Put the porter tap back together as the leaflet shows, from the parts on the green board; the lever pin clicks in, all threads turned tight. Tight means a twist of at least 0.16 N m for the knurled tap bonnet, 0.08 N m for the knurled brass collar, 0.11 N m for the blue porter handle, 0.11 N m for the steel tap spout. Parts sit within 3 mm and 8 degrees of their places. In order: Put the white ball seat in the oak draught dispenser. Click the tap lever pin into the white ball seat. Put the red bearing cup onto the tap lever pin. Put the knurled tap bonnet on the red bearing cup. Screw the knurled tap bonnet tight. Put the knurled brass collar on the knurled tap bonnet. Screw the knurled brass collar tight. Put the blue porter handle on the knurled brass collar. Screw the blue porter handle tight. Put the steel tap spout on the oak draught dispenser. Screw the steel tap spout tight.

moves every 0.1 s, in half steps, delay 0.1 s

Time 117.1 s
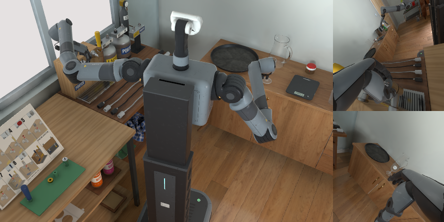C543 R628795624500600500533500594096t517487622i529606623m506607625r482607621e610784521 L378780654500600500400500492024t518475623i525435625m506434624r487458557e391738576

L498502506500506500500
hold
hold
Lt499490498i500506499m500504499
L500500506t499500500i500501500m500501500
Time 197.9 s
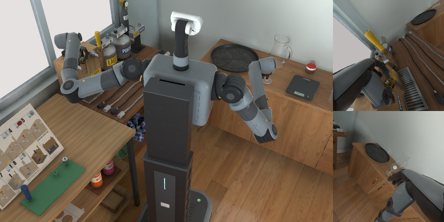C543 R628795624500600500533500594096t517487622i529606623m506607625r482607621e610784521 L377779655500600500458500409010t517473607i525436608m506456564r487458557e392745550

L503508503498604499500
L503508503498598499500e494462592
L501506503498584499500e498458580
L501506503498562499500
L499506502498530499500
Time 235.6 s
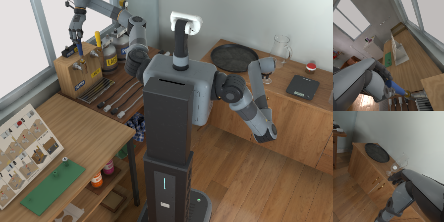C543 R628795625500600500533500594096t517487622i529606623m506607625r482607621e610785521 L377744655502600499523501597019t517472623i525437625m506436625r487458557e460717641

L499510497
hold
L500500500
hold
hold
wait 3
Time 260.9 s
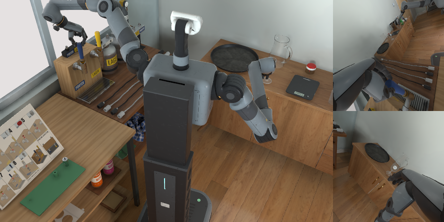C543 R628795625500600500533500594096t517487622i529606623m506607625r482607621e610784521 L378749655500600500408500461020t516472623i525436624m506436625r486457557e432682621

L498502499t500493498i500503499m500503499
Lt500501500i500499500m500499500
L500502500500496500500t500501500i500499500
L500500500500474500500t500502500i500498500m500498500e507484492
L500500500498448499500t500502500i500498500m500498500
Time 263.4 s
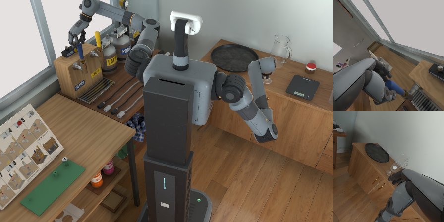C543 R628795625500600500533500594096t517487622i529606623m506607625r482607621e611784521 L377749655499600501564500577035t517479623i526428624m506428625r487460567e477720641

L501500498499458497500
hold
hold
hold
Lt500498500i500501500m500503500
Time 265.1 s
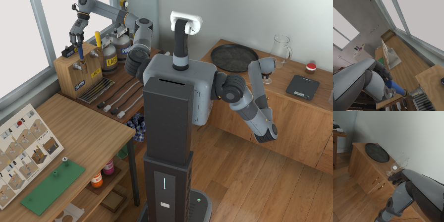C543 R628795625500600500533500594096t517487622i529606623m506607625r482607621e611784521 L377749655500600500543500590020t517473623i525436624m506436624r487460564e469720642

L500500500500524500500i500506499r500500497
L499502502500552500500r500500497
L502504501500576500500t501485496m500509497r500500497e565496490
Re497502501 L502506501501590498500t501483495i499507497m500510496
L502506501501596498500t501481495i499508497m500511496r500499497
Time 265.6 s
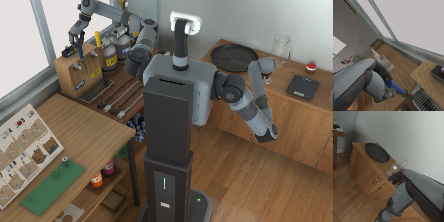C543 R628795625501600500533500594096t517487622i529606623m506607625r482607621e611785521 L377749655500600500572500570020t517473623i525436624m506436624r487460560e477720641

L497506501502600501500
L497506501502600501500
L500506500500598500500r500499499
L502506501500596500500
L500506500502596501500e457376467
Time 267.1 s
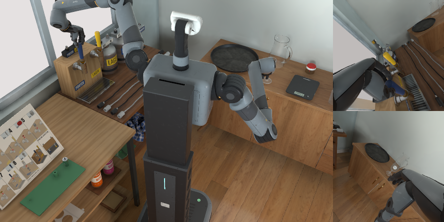C543 R628795624500600500533500594096t517487622i529606623m506607625r482607621e610784521 L378749655499600500457500410020t517472623i525437624m506436625r487458557e444673620

L498506499499586497500
L498506499499572497500e459532502
L498506499499544497500
hold
L499504497500502500500
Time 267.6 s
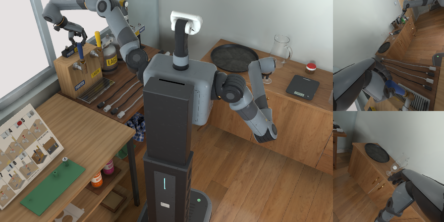C543 R628795625500600500533500594096t517487622i529606623m506607625r482607621e610784521 L378749655500600500408500460020t517472623i525437624m506436625r487458557e431681620

hold
L498506499498500499500
hold
Lt501484496i500506499m500510496r500499500
L498502499t501493499i500503500m500504499
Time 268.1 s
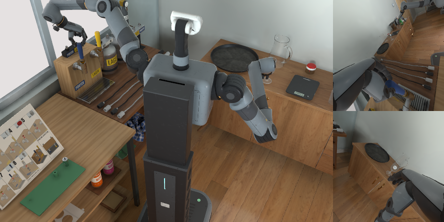C543 R628795624500600500533500594096t517487622i529606623m506607625r482607621e610784521 L378749655500600501408500461020t517472623i525436624m506436625r486458557e431681620

L500500500t500501500i500500499m500499500r500501500
Lt500501500i500499500r500501500
L498500499498498499500t500501500i500498500m500498500
L498500499498478499500t500502500i500498500m500498500
L500500500500450500500t500504500i500496500m500495500
L502500501500428500500t500505500i501494500m500493500r500501505
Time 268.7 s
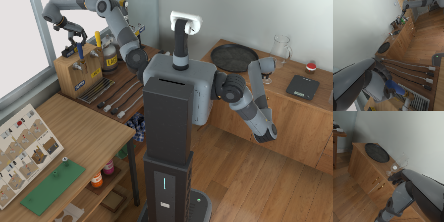C543 R628795625501600500533500594096t517487622i529606623m506607625r482607621e610784521 L378749655500600500411500455025t517475624i525434624m506434625r487458557e432680620

L503498499500412500500t500503500r500502506e551460495
L503498499499404502500r500502506
L502498501499402502500m500500499r500500505
L499498502500402500500r500500504e583484511
L499500502500402500500
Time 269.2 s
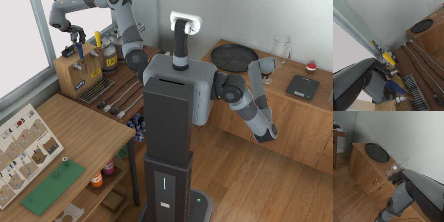C543 R628795624501600500533500594096t517487622i529606623m506607625r482607621e610784521 L378749655500600500473500404035t517479624i526428624m506427625r487460564e447672621

L500500500499402502500e598512523
L500500500499404502500
L501500503500404500500
L501502503498402499500e596580540
L499502504497404501500
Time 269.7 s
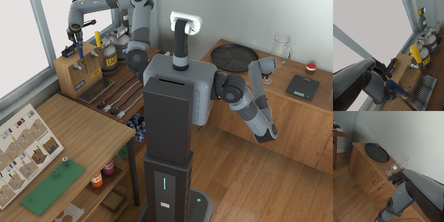C543 R628795624501600500533500594096t517487622i529606623m506607625r482607621e610784521 L378749655501600501562500421035t517479624i526428624m506428624r487460566e473678628

L499502504497406501500
L499504502498406499500
L499504502498404499500e516616525
L497502501497402501500
L498502499497400501500e468570518
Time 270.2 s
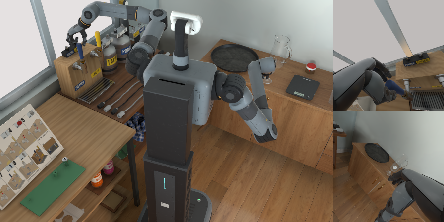C543 R628795625500600500533500594096t517487622i529606623m506607625r482607621e610784521 L378749655501600501600499501035t517479624i526428624m506428624r487460566e488708637

L498502499498400499500
L498500499498402499500
L499500497498412499500e429508512
L499500497499426497500
L501498498499454497500
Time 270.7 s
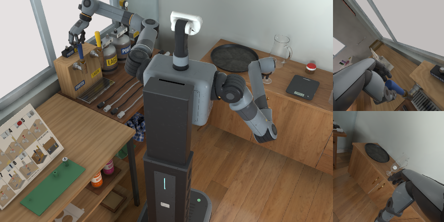C543 R628795625500600500533500594096t517487622i529606623m506607625r482607621e610784521 L377749655499600501561500579035t517479624i526428624m506428624r487460566e475720641

L501500498499482497500
hold
L500498500500500500500
hold
hold
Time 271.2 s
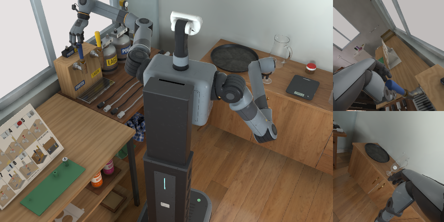C543 R628795625500600500533500594096t517487622i529606623m506607625r482607621e610784521 L377749655500600500543500590035t517479624i526428624m506428624r487460566e469720642

hold
Lt500496500i500503500m500503500
Lt500495500i500504500m500504500
Lt500495500m500504500
Lt500496500i500504500m500504500
Lt500496500i500504500m500504500
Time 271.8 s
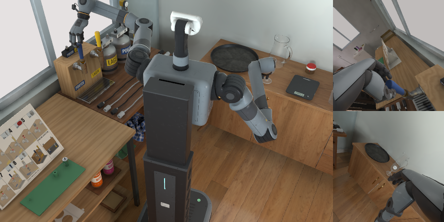C543 R628795625500600500533500594096t517487622i529606623m506607625r482607621e610784521 L377749655500600500543500590027t517475624i526431624m506431624r487460566e469720642

Lt500496500i500504500m500504500
Lt500501500i500504500m500499500
Lt500496499i500501500m500501500
Lt501488497i500504499m500505498r500499498
Lt501482495i500506498m500508497r500500497
L500502500500508500500t501487496i500505498m500506498r500500497
L500502500500532500500t501487496i500506498m500507498r500500497
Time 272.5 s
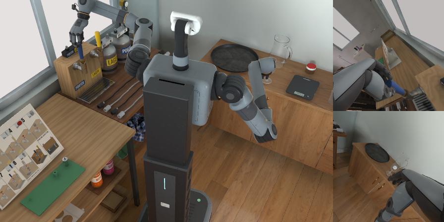C543 R628795625501600500533500594096t517487622i529606623m506607625r482607621e610784521 L377749655500600500544500590020t517471623i525435624m506434624r487460564e469720642

L503504499501558498500i499507498r500500497e553498494
L502506501501580498500t501485496i499508498m500508497r500500497
L502506501500594500500t502483495i499509498m500509497r500500497
L502506501500598500500t502482495m500510497e566466482
L500506500500598500500r500499498
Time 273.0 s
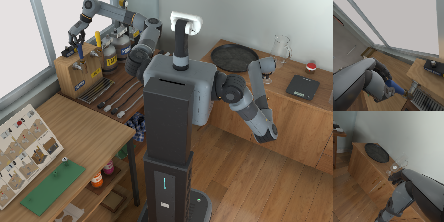C543 R628795624500600500533500594096t517487622i529606623m506607625r482607621e610784521 L378749655500600500586500551019t517471623i525435624m506434624r487460560e482719640

L498508499500600500500r500499498
L500508500500600500500e498392476
L500508500501596498500
L498508499501594498500r500499499
L498508499503596499500
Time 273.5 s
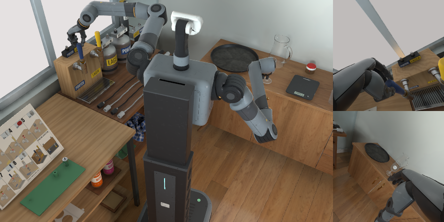C543 R628795624500600500533500594096t517487622i529606623m506607625r482607621e610784521 L378749655500600499592500462019t517471623i525436624m506435624r487459557e485694633

L500508500503600499500e404400454
L500508500501600498500e394426457
L499506502501600498500e392454464
L499506502501600498500
L498508499501600498500e400494476
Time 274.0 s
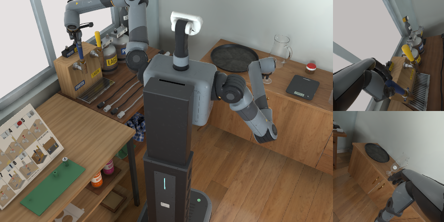C543 R628795624500600500533500594096t517487622i529606623m506607625r482607621e610784521 L378749655499600500525500403019t517471623i525436624m506435624r486458556e461671623

L498508499501600498500e405508480
L498506499499600497500e414522485
L498506499499598497500
L498508499499594497500
L498506499499582497500
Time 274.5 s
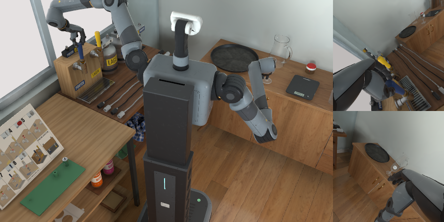C543 R628795624500600500533500594096t517487622i529606623m506607625r482607621e610784521 L378749655499600500437500423019t517471623i525436624m506435624r486458556e438674618

L498506499501564498500
L498506499500536500500
L498506499498512499500
hold
hold
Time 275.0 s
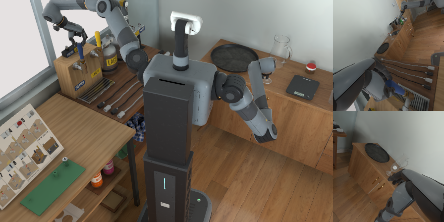C543 R628795624500600500533500594096t517487622i529606623m506607625r482607621e610784521 L378749655499600500408500461019t517471623i525436624m506435624r486458556e431681620

hold
L498504499t500487496i500506498m500507497
L498502499t500496499i500502499m500502499e496494494
Lt500501500i500499500m500499500e496494494
L500502500500496500500t500501500i500499500m500499500
L500502500500472500500t500502500i500498500m500498500
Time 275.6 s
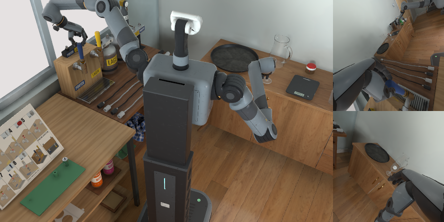C543 R628795625501600500533500594096t517487622i529606623m506607625r482607621e610784521 L378749655500600500408500461022t517472623i525434624m506434624r486458556e430680619

L500502500500446500500t500502500i500497500m500498500
L500500500500424500500t500506500i501494500m500494500r500501502
L502498501500410500500t500506500m500495500r500501505e555462497
L502498501500404500500t500504500r500500506
L503498499500402500500r500501506
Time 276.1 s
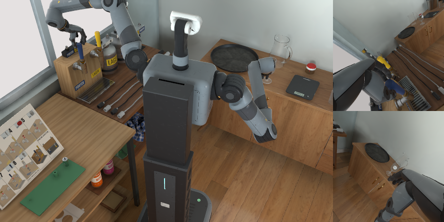C543 R627795625501600500533500594096t517487622i529606623m506607625r482607621e610784521 L378750655500600500450500413034t517479623i526428624m506428625r487459560e439673619

L500498500500402500500r500501505e584484514
L499500502499402502500
L499500502499404502500r500500502e599514526
L499500502499404502500
L501500503500402500500
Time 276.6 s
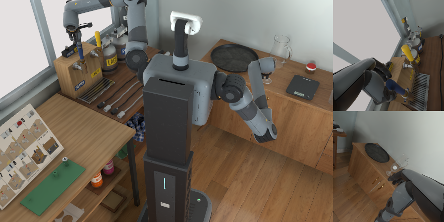C543 R628795625501600500533500594096t517487622i529606623m506607625r482607621e610784521 L378749655500600500541500409036t517479623i526428624m506427625r487460566e463672623

L501502503498402499500e598584540
L501504503498406499500
L499504502497408501500
L497504501497404501500
L499504502498402499500e509616527
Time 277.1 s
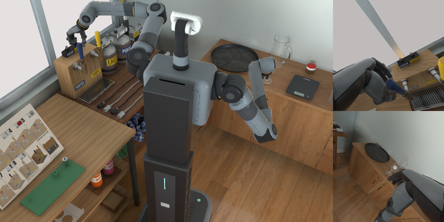C543 R628795625500600500533500594096t517487622i529606623m506607625r482607621e610784521 L378749655500600501597500477036t517479623i526428624m506427625r487460566e486696634

L499502502498402499500
L497502501498402499500e463566519
L498502499498400499500
L498500499498402499500
L498500499498414499500e429506512
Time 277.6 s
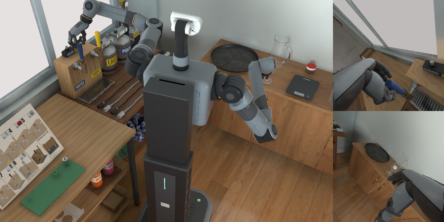C543 R628795625500600500533500594096t517487622i529606623m506607625r482607621e610785521 L378749655500600501576500565036t517479623i526428624m506427625r487460566e481719640

L499500497498432499500
L500500496499460497500
L501498498499486497500
hold
hold
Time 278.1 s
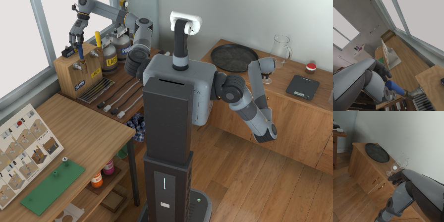C543 R627795625501600500533500594096t517487622i529606623m506607625r482607621e610784521 L377749655500600500543500590036t517479623i526428624m506427625r487460566e469720642

Lt500498500i500501500m500502500
Lt500495500i500504500m500505500
hold
Lt500496500i500504500m500505500
Lt500497500i500504500m500505500
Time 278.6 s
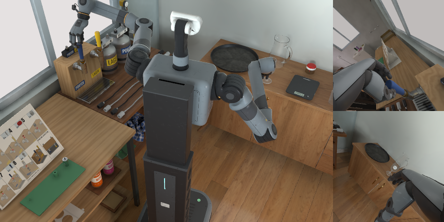C543 R627795625501600500533500594096t517487622i529606623m506607625r482607621e610784521 L377749655500600500543500590027t517475623i526431624m506432625r487460566e469720642

Lt500497500i500504500m500505500
Lt500499500i500504500m500501500
Lt500501500i500504500m500499500
Lt500498499i500501500m500502499
Lt501490498i500503499m500506498r500500499
L500502500500502500500t501487497i500503499m500507498r500500497
L500502500500524500500t501487497i500505499
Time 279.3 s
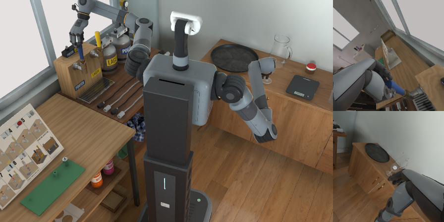C543 R628795625500600500533500594096t517487622i529606623m506607625r482607621e610784521 L377749655500600500543500590022t517474623i525436625m506435625r487459566e469720642

L500504500500550500500t501487497m500507498r500500497e544498495
L502506501503574499500t501485496i499507498m500508497r500500497
L502506501503592499500t501484495i499508497m500509496
L502508501500598500500t501482495m500510496r500500497e568474482
L500508500499598502500e552446481
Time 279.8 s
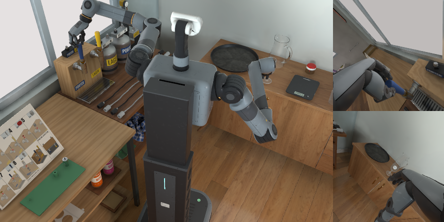C543 R628795625500600500533500594096t517487622i529606623m506607625r482607621e610785521 L378749655501600501583499556020t517472623i525436624m506436624r487459561e481718640

L500506500500600500500r500499497
L500506500500600500500
L500506500500596500500
L500506500500594500500r500499499e452372463
L500506500502596501500
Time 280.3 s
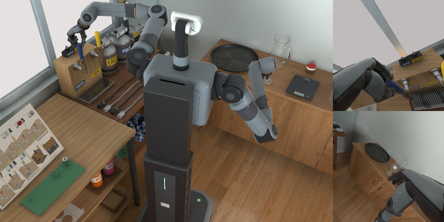C543 R628795624500600500533500594096t517487622i529606623m506607625r482607621e610784521 L378749655500600500594500467019t517472623i525436624m506436624r487458558e486696634

L500506500503598499500
L498506499501600498500
L497506501501600498500e390448462
L499506502501600498500
L500506500501600498500
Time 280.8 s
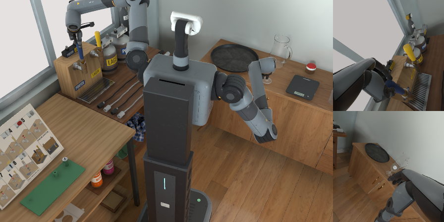C543 R628795624500600500533500594096t517487622i529606623m506607625r482607621e610784521 L378750655500600499531499405019t517472623i525436624m506436624r486458557e462671623

L498506499501600498500e404504478
L498506499501600498500
L498506499501598498500
L498506499501598498500
L498506499499588497500e445538499
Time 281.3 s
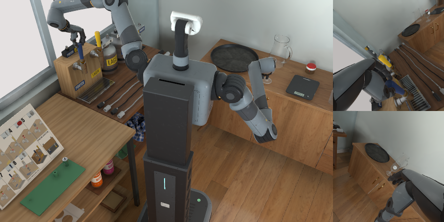C543 R628795624500600500533500594096t517487622i529606623m506607625r482607621e610784521 L378750654499600500441500419019t517472623i525436624m506436624r486458557e439673618

L498506499499572497500
L498506499499544497500
hold
L500506500500502500500
hold
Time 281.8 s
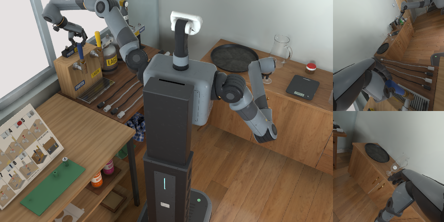C543 R628795625500600500533500594096t517487622i529606623m506607625r482607621e610784521 L378750654500600500408500461019t517472623i525436624m506436624r486458557e430680619

hold
L497504501t500485496i500507498m500508497
L497502501t500494498i500503499m500503499
Lt500501500i500499500m500499500
L500502500498496499500t500501500i500499500
